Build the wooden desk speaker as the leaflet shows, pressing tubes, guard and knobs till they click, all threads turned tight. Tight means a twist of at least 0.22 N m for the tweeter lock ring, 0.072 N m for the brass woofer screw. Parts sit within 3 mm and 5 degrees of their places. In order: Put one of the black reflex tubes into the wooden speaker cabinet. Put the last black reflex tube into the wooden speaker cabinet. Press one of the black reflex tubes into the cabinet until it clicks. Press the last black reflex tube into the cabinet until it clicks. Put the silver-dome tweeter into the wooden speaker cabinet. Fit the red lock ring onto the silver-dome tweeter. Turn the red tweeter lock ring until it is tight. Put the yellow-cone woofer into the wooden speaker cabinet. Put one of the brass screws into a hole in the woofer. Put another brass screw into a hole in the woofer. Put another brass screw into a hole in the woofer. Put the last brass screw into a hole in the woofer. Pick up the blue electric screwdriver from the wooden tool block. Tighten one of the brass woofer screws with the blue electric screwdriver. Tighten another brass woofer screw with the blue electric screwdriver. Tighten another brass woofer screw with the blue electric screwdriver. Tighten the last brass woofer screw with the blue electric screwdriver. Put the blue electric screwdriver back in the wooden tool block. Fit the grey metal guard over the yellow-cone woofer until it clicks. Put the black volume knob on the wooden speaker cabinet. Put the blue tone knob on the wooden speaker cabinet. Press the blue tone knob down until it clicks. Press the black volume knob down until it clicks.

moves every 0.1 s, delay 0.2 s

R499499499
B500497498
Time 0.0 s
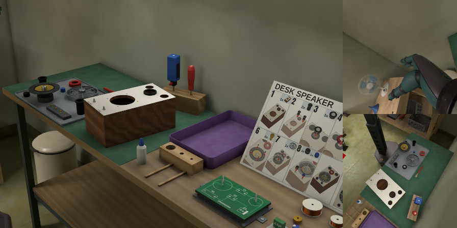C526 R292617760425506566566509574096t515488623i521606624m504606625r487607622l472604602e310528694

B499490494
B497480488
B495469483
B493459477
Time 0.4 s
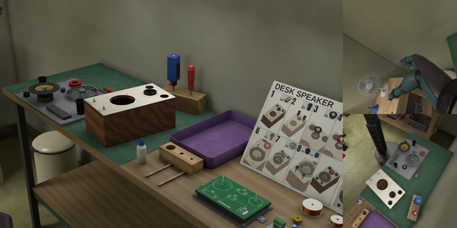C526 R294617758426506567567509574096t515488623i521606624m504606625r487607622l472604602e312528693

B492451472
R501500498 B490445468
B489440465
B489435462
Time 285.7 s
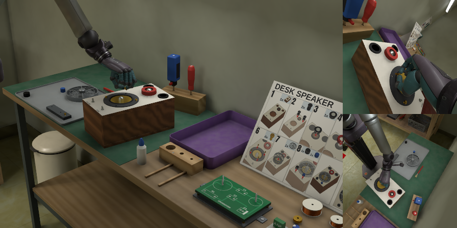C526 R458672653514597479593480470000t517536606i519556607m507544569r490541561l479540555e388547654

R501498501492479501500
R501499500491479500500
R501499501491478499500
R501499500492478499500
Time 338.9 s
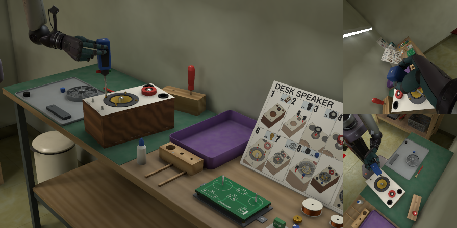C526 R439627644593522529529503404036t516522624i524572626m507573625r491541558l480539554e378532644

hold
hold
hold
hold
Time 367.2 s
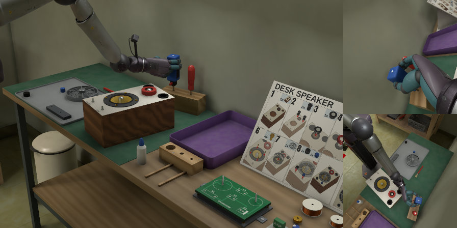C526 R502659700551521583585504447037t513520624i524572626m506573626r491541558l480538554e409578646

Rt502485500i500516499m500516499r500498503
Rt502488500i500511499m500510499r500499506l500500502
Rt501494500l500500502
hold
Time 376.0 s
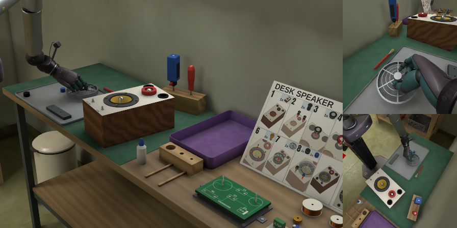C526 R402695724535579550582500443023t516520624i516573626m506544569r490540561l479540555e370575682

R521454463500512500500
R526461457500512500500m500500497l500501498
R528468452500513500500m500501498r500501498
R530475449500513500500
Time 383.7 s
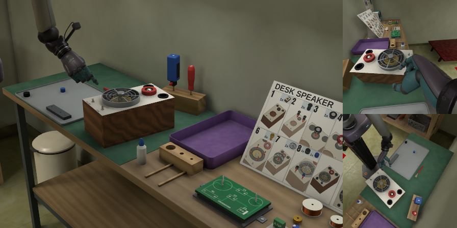C526 R425663661557579522536500407030t515515624i515578626m506543574r490540566l479539560e382539651

R447517534500492501500
R447517534500492501500
R448517534500492501500
R448517534500492500500
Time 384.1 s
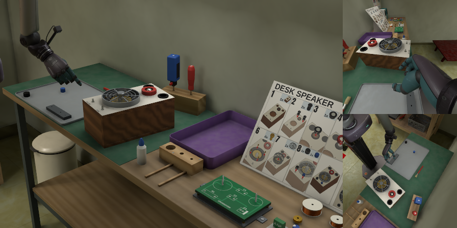C526 R406669673555579527545499410030t515515624i515578626m506543574r490540566l479539560e377546662

R448517533500492500500
R448517533500492500500
R447517533500492501500
R447516534500492501500
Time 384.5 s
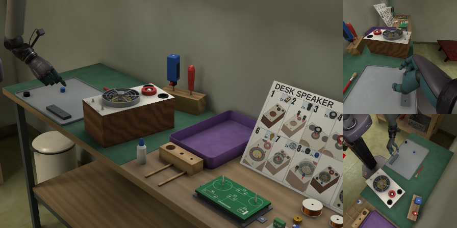C526 R387676685552580532553499415030t515515624i515578626m506543574r490540566l479539560e368553673

R447516534500492501500
R448516534500492500500
R448517533500492500500
R448517533501491500500
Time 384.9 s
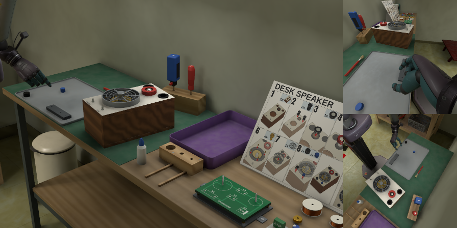C526 R368682698548580536561499421030t515515624i515578626m506543574r490540566l479539560e358562682

R448517533501491501500
R450516532500492501500
R454514529500493501500
R463511523500494500500
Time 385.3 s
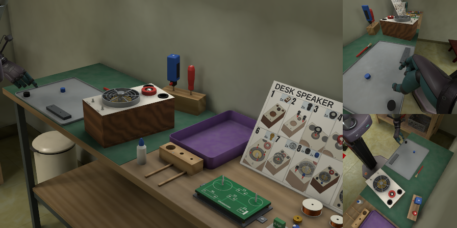C526 R350688710544580541569500427030t515515624i515578626m506543574r490540566l479539560e346571688

R473508516
R485505509501497500500
hold
hold
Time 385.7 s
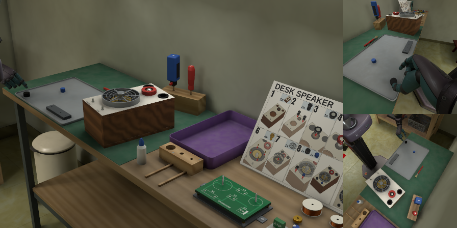C526 R337692719541580543573499432030t515515624i515578626m506543574r490540566l479539560e336579691

R500499499
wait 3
R503508501t500503500i500497500
R506517503t501509499i501491499m500500499r500501498l500501499
R508524505t500504500i500496500m500501500r500501500l500501500
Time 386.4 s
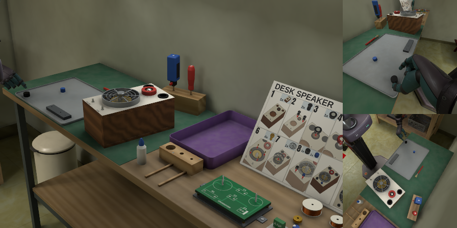C526 R336692719541580544574500433030t515515624i515578626m506543574r490540566l479539560e335580691

R508524505t501510499i501490498m500500498r500500498l500500498
R507521505t500498500i500503500m500500501r500500501l500500501
R505517503
R503510501i499506501
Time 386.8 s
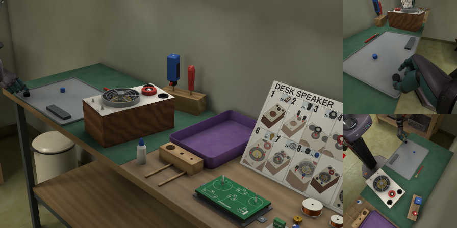C526 R338699721541580544574500432021t515522624i516571625m506544573r490541565l479539559e335586692

R501504500
hold
hold
hold
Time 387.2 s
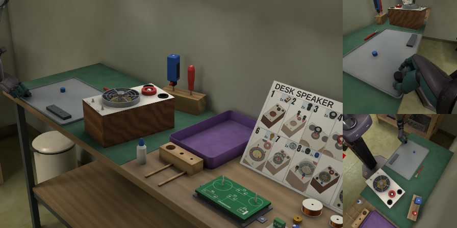C526 R340704722541580544574500433025t515519624i515575625m506543574r490540566l478539560e335590692

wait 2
Rt500505501i500495500
hold
Ri500494500
Rt500505500i500494500
Rt500505500i500494500
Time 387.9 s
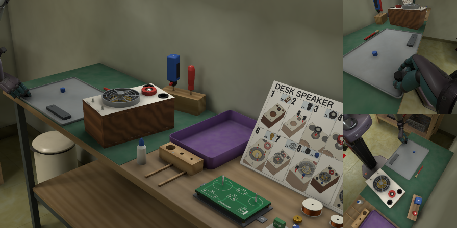C526 R340704723541580544574500433019t515523625i515571626m506543574r490540566l478539560e335590692

Rt500505500i500494500
Rt500501500i500498500
Rt500505498i501494498m500500499r500500499l501500499
Rt500508497i501492497m500500497r500500497l501500497
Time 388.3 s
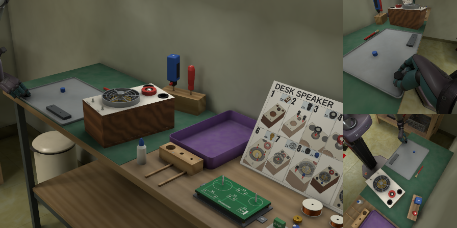C526 R340704723541580544574500433013t515527625i515566626m506543574r490540566l478539560e335590692

hold
R501494497500501500500t501509498i501493498m500500497r500500497
R504483495500502500500i501493499m500500497r500500497l500500498
R512473487500504500500m500500497l500500498
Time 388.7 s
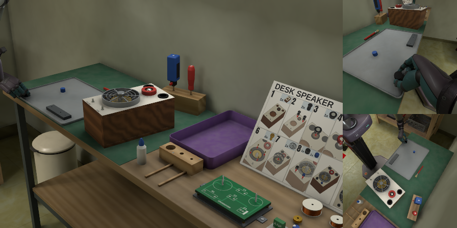C526 R340704723541580544574500433012t515527624i515565625m506543572r490540564l479539558e335590692

R523468476500506500500m500500497r500500497l500500498
R534470465500508500500i501492498m500500497r500500497l501501498
R541474459500509500500
R543478456500510500500m500500497r500501498l500501498
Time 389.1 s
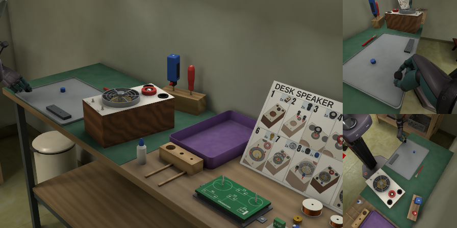C526 R345695717543580542570500429011t515528624i515565626m507544568r490540560l479540555e339583691

R543481455500510500500
R543481455500510500500
R544482456500510500500m500501499r499501499
R545481456499510500500
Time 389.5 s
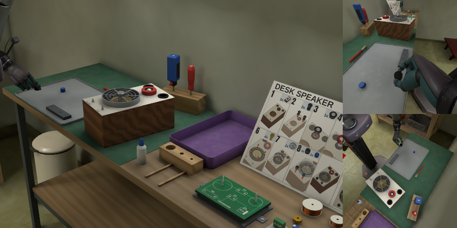C526 R360688702547580537562500421011t515528624i515565625m507544565r490541558l478541553e351571687

R544482456499510500500
R544481456500510500500
R544482455500510499500
R544481455500510499500
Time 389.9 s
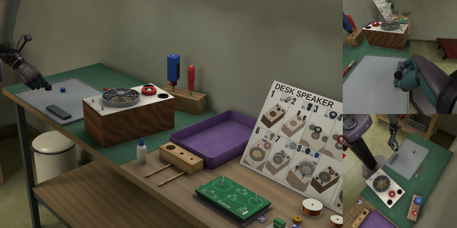C526 R376682687551581531552500415012t515528624i515565625m507544564r490542557l478541553e362562681

R543482455500510500500
R543481456500510500500
R544482456500510500500
R544482456500510500500
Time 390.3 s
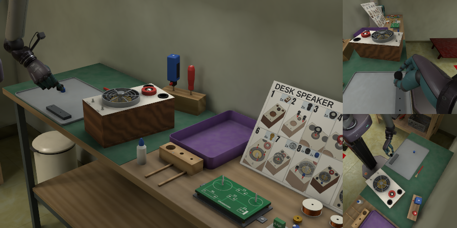C526 R392675672554580525541500409012t515528624i515565625m507544564r490542557l478541553e371554672

R544482456500510500500
R544482455500510500500
R544482455500510500500
R542485456500510500500
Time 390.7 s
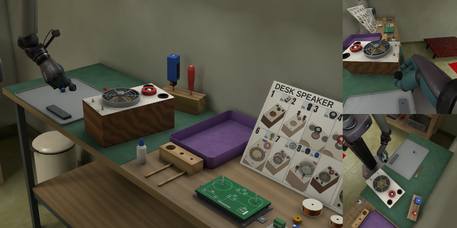C526 R408669656557580518530500405012t515528624i515565625m507544564r490542557l478541553e379545660

R540490459499510499500
R533499466500508499500
R523509477500505500500
R512512487500503500500
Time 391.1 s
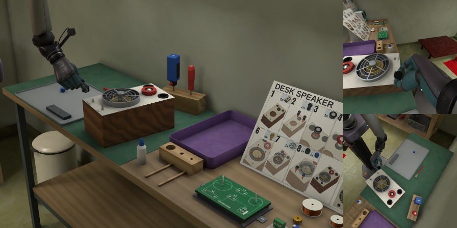C526 R423665641559580511518500402012t515528624i515565625m507544564r490542557l478541553e384539648

R505509494
hold
hold
hold
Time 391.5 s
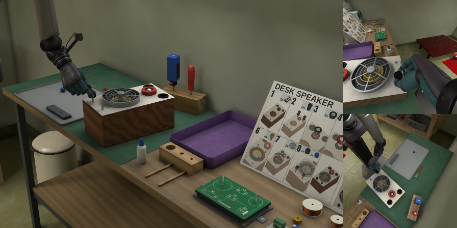C526 R428668637559580509515500401012t515528624i515565625m507544564r490542557l478541553e388542647

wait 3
R499501501
R500502502
R500503502
R500503500
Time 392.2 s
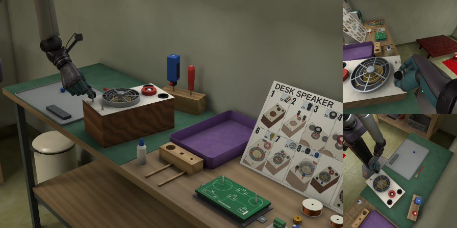C526 R428668637559580509515500401012t515528624i515565625m507544564r490542557l478541553e388542647

R500503499
R500503499
R500506499
R499508499
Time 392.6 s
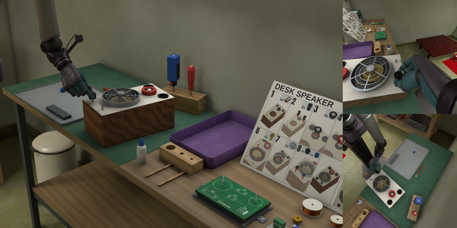C526 R428670638559580509515500401012t515528624i515565625m507544564r490542557l478541553e389544648

hold
hold
R500503499
hold
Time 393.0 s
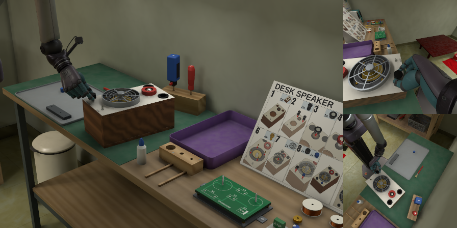C526 R428671638559580508515500401011t517528624i516564625m507544564r490542557l478541553e390545649

hold
Rt499507499r500501500
hold
hold
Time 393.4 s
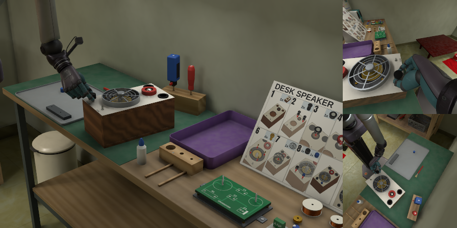C526 R428671638559580508515500401011t517528624i516564625m507544564r490542557l478541553e390546649

R500499499
R500497499
hold
R501498498
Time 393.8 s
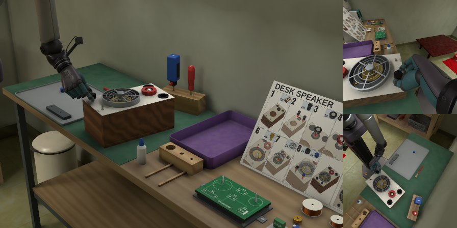C526 R428671638559580508515500401012t517528624i516564625m507544564r490542557l478541553e390545649

R500500498
R500501498
R499503499
R500503499
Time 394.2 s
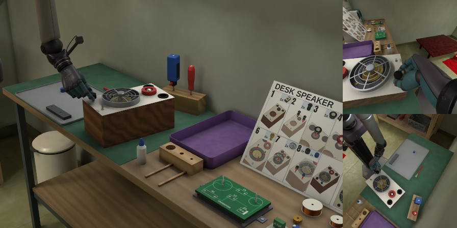C526 R428671637559580509515500401012t516528625i516565625m507544564r490542557l478541553e390545649

R500506499
R500508499
R499507499
hold
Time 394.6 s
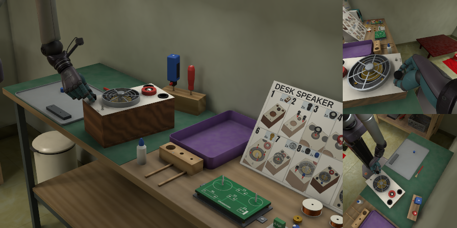C526 R428672637559580509515500401012t516528625i516565625m507544564r490542557l478541553e390546649

hold
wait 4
R500495499
R500489499t498507498i501492498
R499489499t498506498i501493498
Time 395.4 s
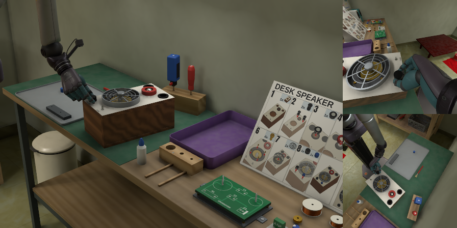C526 R428673637559580509515500401011t517528624i516565625m507544564r490542557l478541553e391547650

Rt499506499m500500501
Rt500506499
R500501499t501507499
R500502499
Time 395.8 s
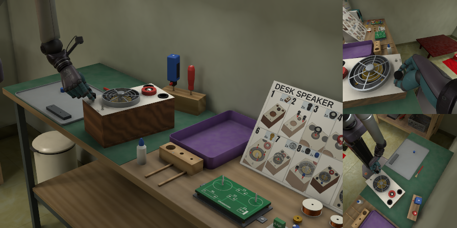C526 R428671637559580509515500401012t515528624i516564625m507544564r490542557l478541553e390545649

R500504499
R500506499
R499509499
R499507499
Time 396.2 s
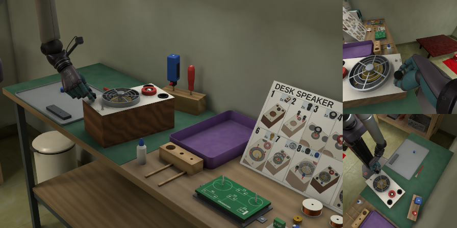C526 R428671637559580509515500401012t515528625i516564625m507544565r490542557l478541553e390545649

hold
hold
hold
hold
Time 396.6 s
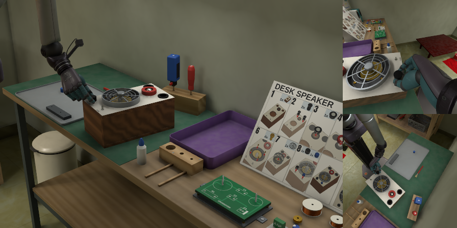C526 R428673637559580509515500401011t517528625i516565625m507544565r490542557l478541553e391547650

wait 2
Rt499503499i500496499
Rt500499500i500499500
Rt500498500i500502500
Rt500496500i500504500
Rt499491500i500510500m500500502r500500502l500500502
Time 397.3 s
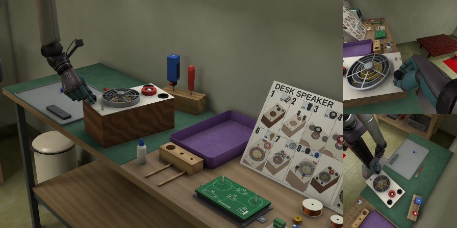C526 R428673637559580509515500401012t517528624i516565625m507544565r490542557l478541553e391547650

Rt498489500i500511500m500499505r500500503l501498503
Rt497490500i499512500m500500506r500500504l501498503
Rt496492500i499509500m500500506r500498506l501499503
Rm500500504r500498504l500499502
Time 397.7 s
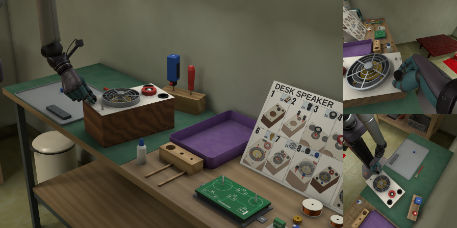C526 R428674637559580509515500401021t518522624i516572625m507544567r490542559l478540554e391547650

Rt496497500i499500500m500500503r500499504l500500503
Rt498504500i500496500
Rt498508499i500492500m500500497r500500498l501501499
Rr500500497
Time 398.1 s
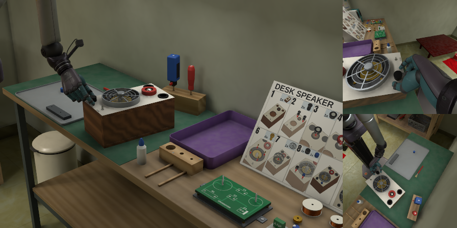C526 R428674637559580508515500401027t517519624i515579625m507544573r490540565l478539558e391547650

Ri500494500
Rt499502500i500496500m500500497r500500497l500500498
R500500499t499498501m500500497l500500498
R499492501500499500500t499497501i500499500l500501498
R497478503500497500500t499496501r500501499
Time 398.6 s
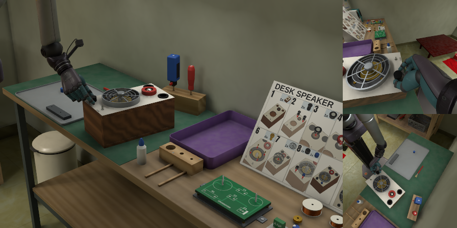C526 R428674637559580508515500401017t516526623i516573625m507544570r490541562l479539556e391547650

R491470514500493500500t499494500i499504500m500500506r500500505l500499505
R482473530501489500500
R474487545500485500500
R470501553500483500500i500501500
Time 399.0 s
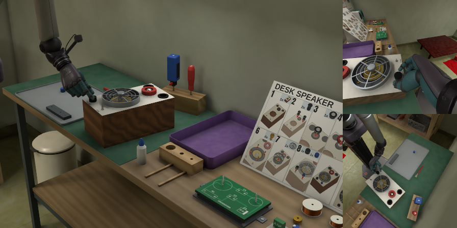C526 R427668639559580510518500402021t515522624i515572625m507544569r490541561l479540555e388542648

R469512555500482500500
R469517555501483500500
R469519555501483499500
R469519555501483499500
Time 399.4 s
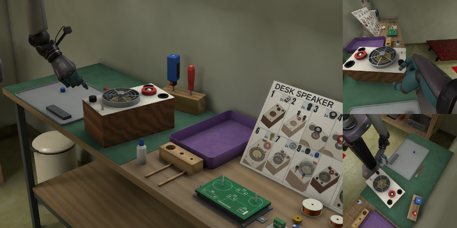C526 R417666657556580521537500407025t515519624i515575625m507544574r490540566l478539560e381541654

R469519555500482500500
R470519554500482500500
R470519554500483500500
R470520554501483500500
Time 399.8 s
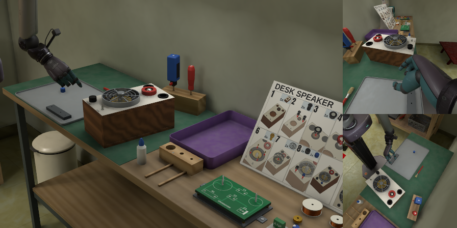C526 R408672675551580532553500415025t515519624i515575625m507544574r490540566l478539560e375549666

R470519554501483500500
R470519554501482500500
R470519554501483500500
R470519555500483500500
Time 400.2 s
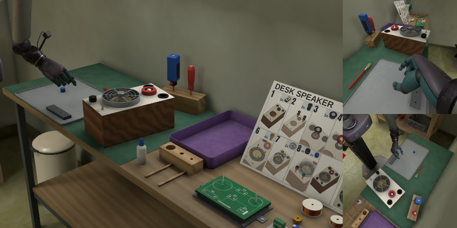C526 R395680697543580543571500430025t515519624i515575625m507544574r490540566l478539560e369557675

R471519553500483500500
R472518551500483500500
R476515544501486500500
R481511534501489500500
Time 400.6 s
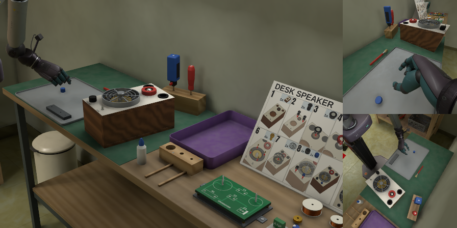C526 R384687717533580551584499446025t515519624i515575625m507544574r490540566l478539560e362566682

R488507522501493500500
R493503510
hold
R500499499500499500500
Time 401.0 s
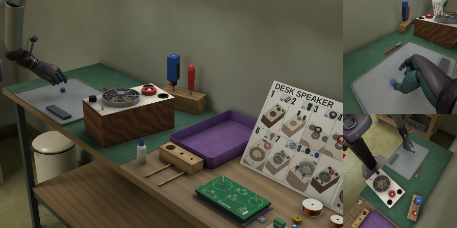C526 R376692731525579555591500459025t515519624i515575625m507544574r490540566l478539560e358572686

hold
hold
hold
hold
